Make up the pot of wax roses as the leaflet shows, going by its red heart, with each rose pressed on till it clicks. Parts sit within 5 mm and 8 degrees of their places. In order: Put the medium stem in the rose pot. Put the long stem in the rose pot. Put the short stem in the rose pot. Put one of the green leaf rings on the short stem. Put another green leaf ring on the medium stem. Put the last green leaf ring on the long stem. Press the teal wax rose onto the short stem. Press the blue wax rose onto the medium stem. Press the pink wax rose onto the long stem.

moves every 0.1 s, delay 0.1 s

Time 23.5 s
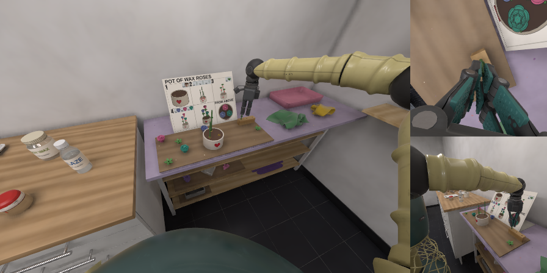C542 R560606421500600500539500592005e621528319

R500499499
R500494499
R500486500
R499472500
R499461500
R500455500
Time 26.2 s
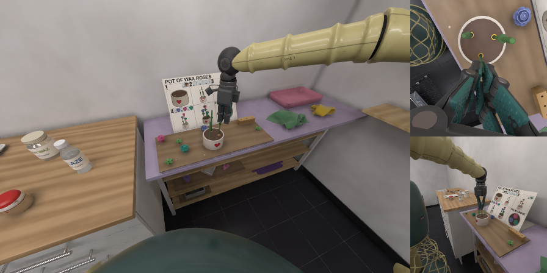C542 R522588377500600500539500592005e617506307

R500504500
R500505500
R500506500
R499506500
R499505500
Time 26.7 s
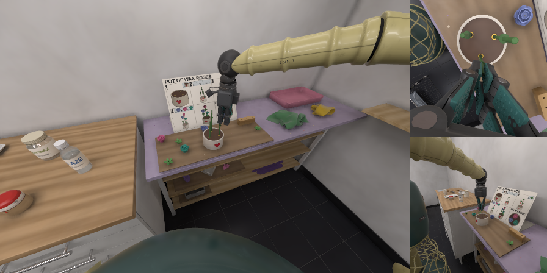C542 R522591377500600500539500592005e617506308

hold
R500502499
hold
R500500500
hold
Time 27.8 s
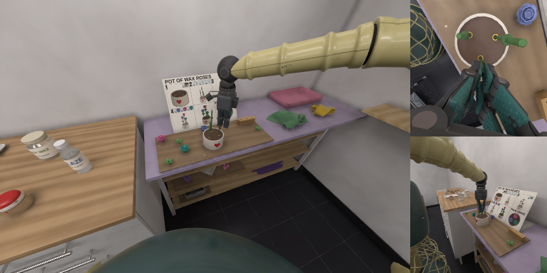C542 R522595377500600500539500592005e617507309

R500509500500500500510
R499504500500500500508
hold
hold
R500499500
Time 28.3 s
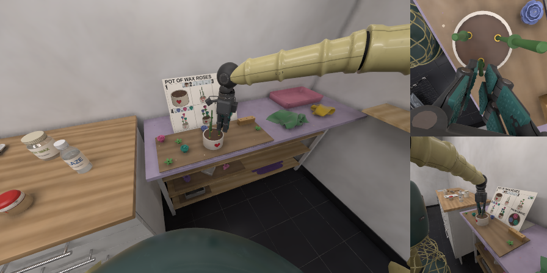C542 R522600377500600500539500592014e617509310

R500494500
R500487500
R502478501
R506475503500500500536
R516480508
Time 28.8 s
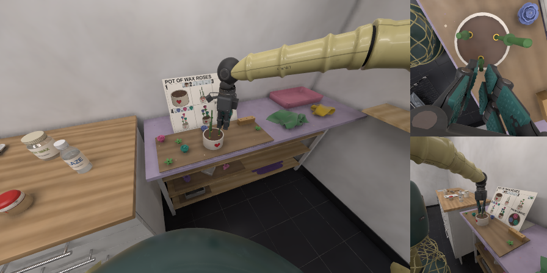C542 R523594377500600500539500592014e617507308

R528488514
R539498519
R544507521500501500500
R544513522
R544517521
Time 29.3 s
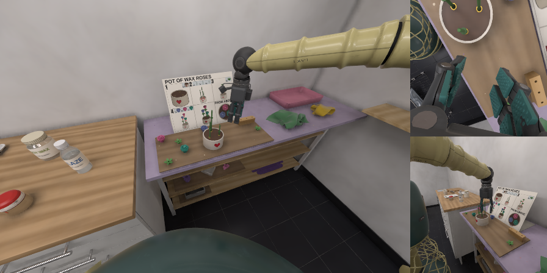C542 R539590385499600500539500592050e626509304

R544519521
R544521521
R542522521500501499500
R541523520
R540525519
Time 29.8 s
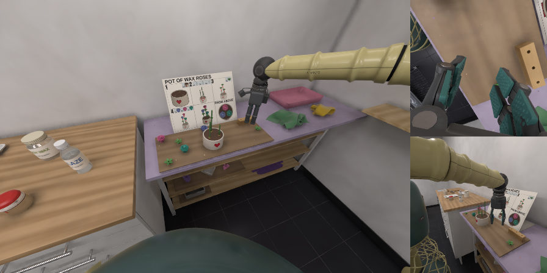C542 R562600397499600500540501592050e635519303

R539526518
R533526516
R524523512
R514517507
R506511503
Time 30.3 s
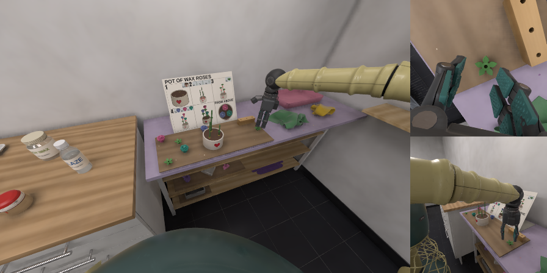C542 R581613405500600499540501592050e640529304

R502506501501501500500
hold
hold
hold
hold
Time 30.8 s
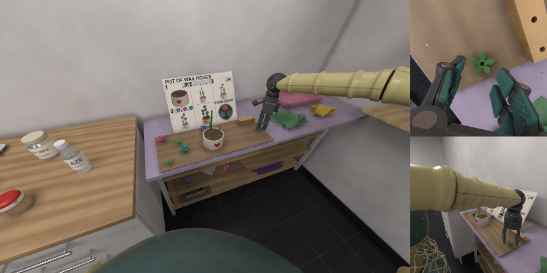C542 R583617406500600500541500591050e641531304

R500503500
R500508500
R500513500
R499515500
R499512500
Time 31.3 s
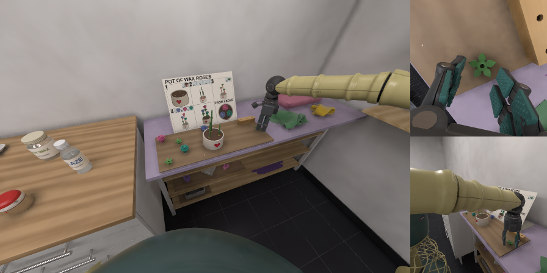C542 R583621406500600500541500591050e641532305

R499508499
R500504499
hold
hold
R499500500500500500481
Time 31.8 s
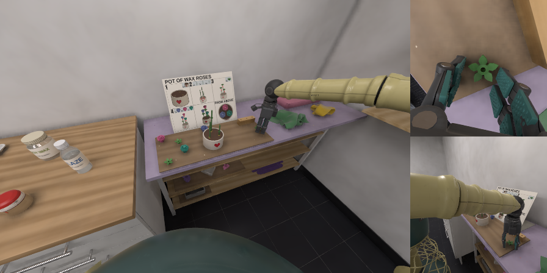C542 R583624406500600500541500591050e641534305

hold
hold
hold
R500498500
R500493500
R498486500500500500504
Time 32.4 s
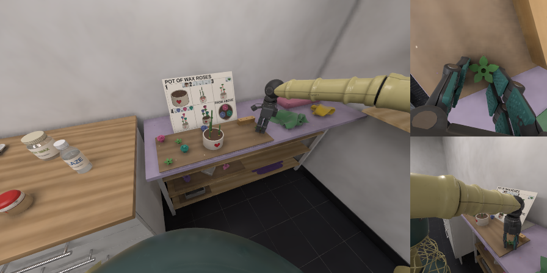C542 R583623406500600500541500591038e641534305

R492478496
R485472492500501500500
R475467486500502499500
R466468481499503499500
R461470479499504500500
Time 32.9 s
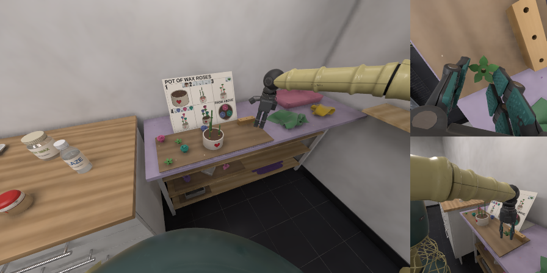C542 R575610402500600501543499590038e640527303

R459473478499504500500
R459475477500504500500
R458476477500504501500
R457478477499504501500
R457480476499504500500
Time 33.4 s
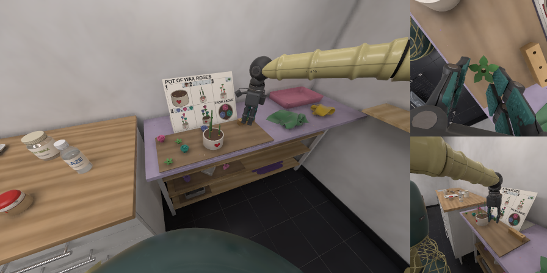C542 R553596390500600501549499587038e633515302

R456482476499504500500
R456484476500504500500
R461489479500503500500
R468495482499503501500
R479501489499502501500
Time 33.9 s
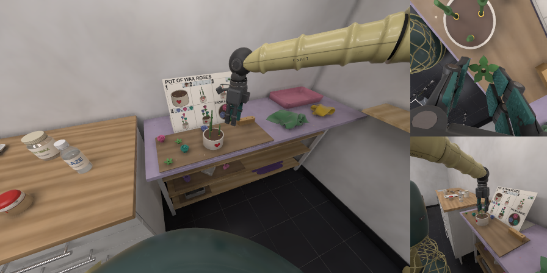C542 R531589378501600500555499583038e623505303

R489505494
R496504498
hold
hold
R499500500
R497500500
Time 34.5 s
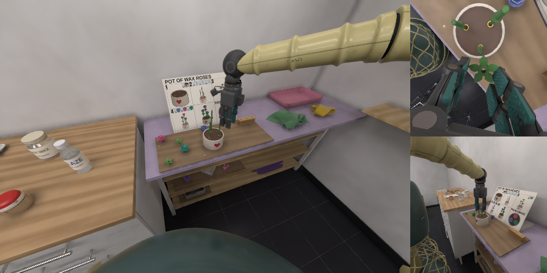C542 R527590375500600500556500583038e620504304

R496501500
R495502501499500501500
R495502501
R496502501
R496501500
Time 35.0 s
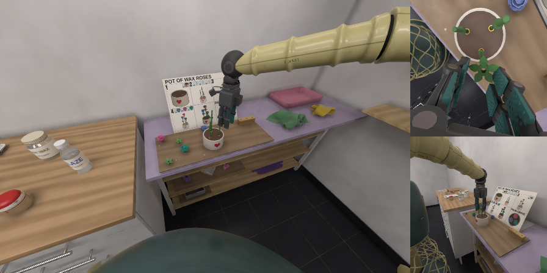C542 R525591376499600499556502583038e618504305

R495501500499500501500
R495502500
R495502501
R495501501499500500500
R497503500
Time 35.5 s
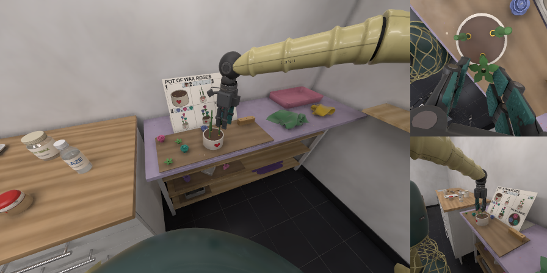C542 R522592376498600498556503582038e617505307

R499505500
R500506500
R500505499
hold
R500501500
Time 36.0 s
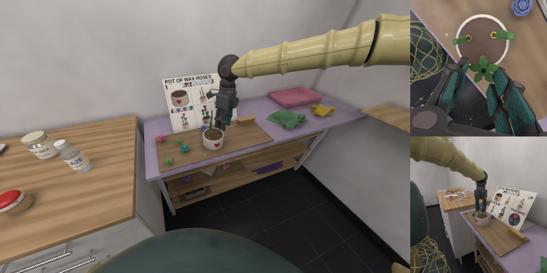C542 R522594376498600497556504582038e616506308

hold
hold
R499504500
R499509500
R499515500
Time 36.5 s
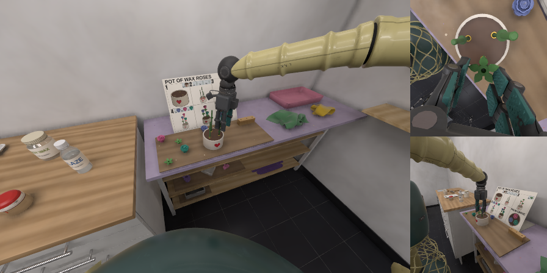C542 R522595376498600497556504582038e617506308

R500518500
R500515499
R500510500500500501510
R499504500501500500509
R500501500
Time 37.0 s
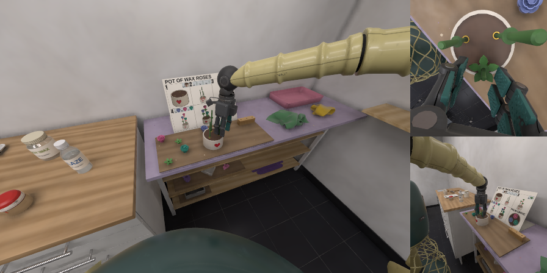C542 R522603376497600497556504583047e617509311

R500500500500500500500
R500499500
R500493500
R499484499
R497470496
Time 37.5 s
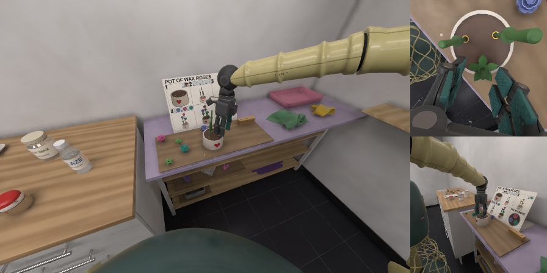C542 R522601376498600497556504583047e617509310

R493460492500501500503
R486460482
R477468473500501499500
R468482466501501499500
R461496464
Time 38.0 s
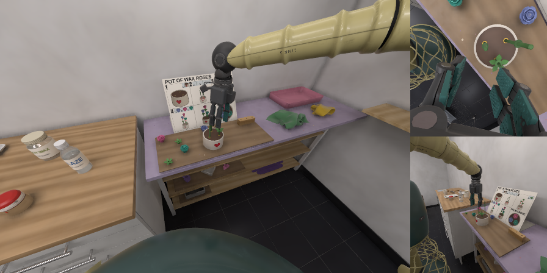C542 R514583367498600498558503582050e614500304

R458508467500501500500
R456516471500502500500
R455521475500502499500
R455524479
R455529483500501500500e456498516
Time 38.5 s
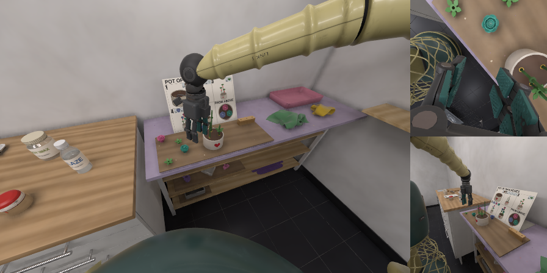C542 R491590351500600499560501580050e599493307

R456531488501502500500
R456533492
R458534494501501501500
R465535497500501501500
R473531499
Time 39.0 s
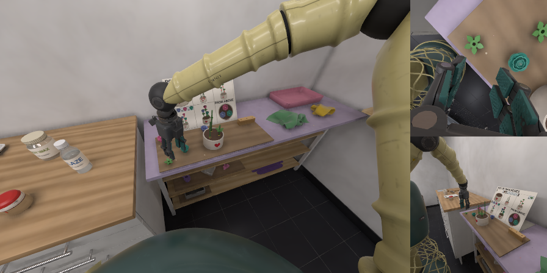C542 R468607345500600500562500579050e574494316

R484523500
R493516500
R499508500
hold
R500500500501500500500
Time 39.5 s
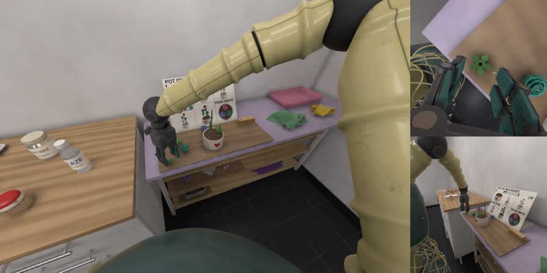C542 R462617345500600499562501578050e564499322

hold
hold
R501504500
R502509500
R502514499500499500500
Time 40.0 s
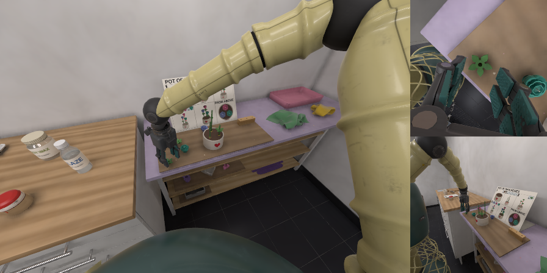C542 R462618345500600500562500578050e564499322

R501516499
R500514500
R500510500
hold
R500501500
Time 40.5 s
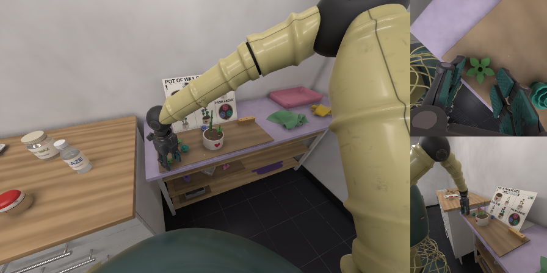C542 R462625345500600500561500579050e562502324

R500500500500500500481
hold
hold
hold
R500499500
R500494500e500495497
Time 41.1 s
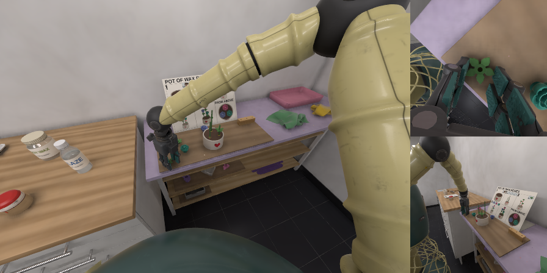C542 R462625345500600500561500579038e562502324

R501486501500500500504e504492494
R508475504500503500500e513489491
R516466508500506500500e523486487
R525460512500508500500e530483483
R530460514499510500500e532484482
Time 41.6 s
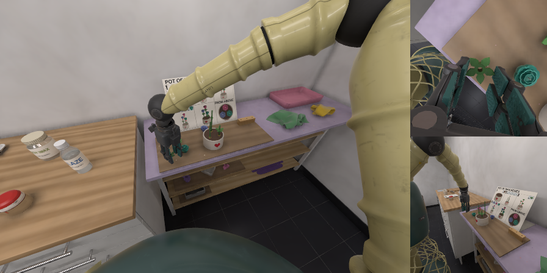C542 R467613348499600501566500575038e567497320

R532461515499511500500e532485481
R534463516500512499500
R536464517500512499500
R536466517499512499500
R538468519500513499500
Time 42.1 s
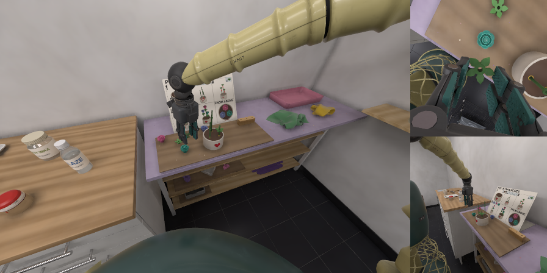C542 R485592356499600500580500560038e585489309

R539470520500514499500
R539474519500514499500
R538480518500513500500
R532492516500511500500
R524503512500508499500
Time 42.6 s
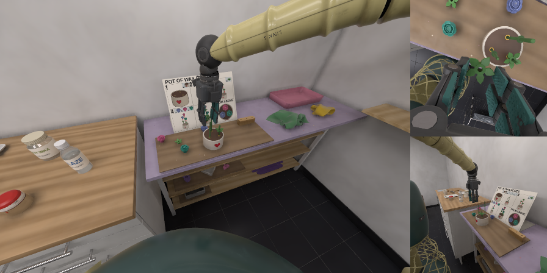C542 R506579366499600500592501538038e599486299

R512510507500505499500
R504510502
R501507500
hold
hold
